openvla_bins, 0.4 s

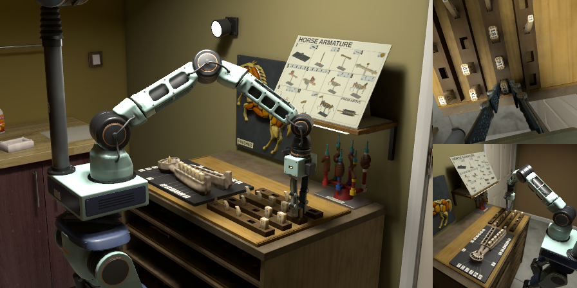R 268 210 1860, 0 96 28, 73 -19 65, 28. Base. Camera 767, 1 -96 -27

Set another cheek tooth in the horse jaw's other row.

128 128 128 126 128 127 0 128 128 128
